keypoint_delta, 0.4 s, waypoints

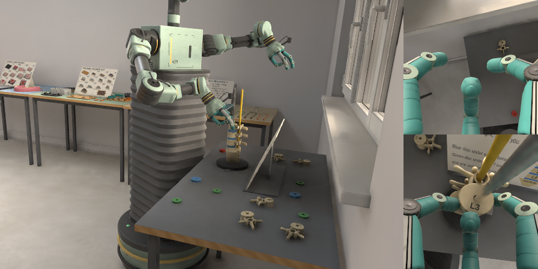R 147 348 1493, 64 74 -20, -50 21 -84, 37, tips 0 -25 135, 27 21 148, 18 -11 95. L 436 86 1751, 56 81 -20, -6 -20 -98, 50, tips 0 34 139, 39 -23 147, 18 11 95. Base. Camera 523, 1 25 97, 100 -5 0

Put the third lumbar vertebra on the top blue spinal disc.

R500500500508498513493504488t500484504i511499498m500500500 L500500500500501504500499495t500500500i501500500m500500500 B500500500
